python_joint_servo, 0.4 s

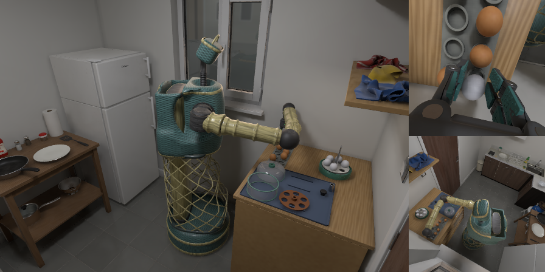R joints 85 13 91 100 85 90 -157, 646 171 74, 0 0 -100, -90 44 0, 44. Torso joints 660. Base. Camera 319 -1563 956, -15 87 -47, 99 17 0
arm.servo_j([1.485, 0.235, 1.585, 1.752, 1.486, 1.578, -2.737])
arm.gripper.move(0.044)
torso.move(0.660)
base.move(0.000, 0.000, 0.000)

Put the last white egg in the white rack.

arm.servo_j([1.509, 0.326, 1.632, 1.774, 1.509, 1.635, -2.193])
arm.gripper.move(0.040)
torso.move(0.663)
